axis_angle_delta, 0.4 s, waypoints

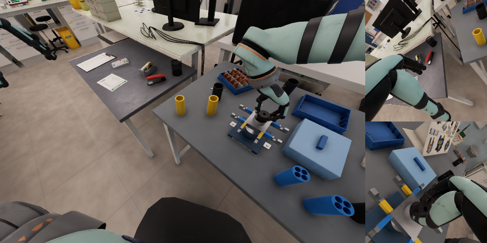R 484 -146 127, 0 0 -100, -36 -93 0, 23, tips 14 22 104, 18 57 105, 3 59 106. L 320 388 323, 0 0 -100, -100 0 0, 81, tips 13 10 103, 18 -89 104, 3 -90 105. Base. Camera 180 23 438, 56 20 -81, 26 -96 -5

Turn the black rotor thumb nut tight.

right position: -0.3 -0.1 0.0; rotation: 0.00 0.01 -1.00 47.4; gripper: 0.7; thumb: 0.0 1.9 -0.6; index: -0.1 -1.2 -0.4; middle: 0.0 -1.1 -0.4
left position: -0.1 0.0 0.0; rotation: -0.28 -0.94 -0.22 0.1
base: 0.0 0.0 0.0
